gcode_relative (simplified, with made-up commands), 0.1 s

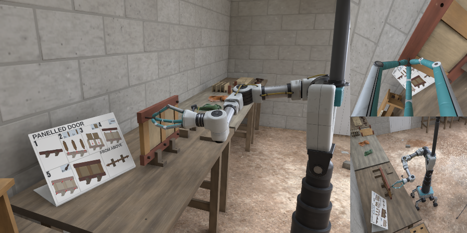R 658 328 1097, 97 24 -6, -6 -1 -100, 7, tips 0 -9 198, 8 5 199, -10 6 198. Base. Camera -79 1221 1439, 55 -79 -28, -82 -57 0

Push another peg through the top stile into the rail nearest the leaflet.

G91 G1 X2.5 Y0.0 Z-0.7 A0.0 B0.0 C0.0 S15.9
M100 (index) -1.1 0.0 -0.1
M100 (middle) 1.0 -0.1 -1.1
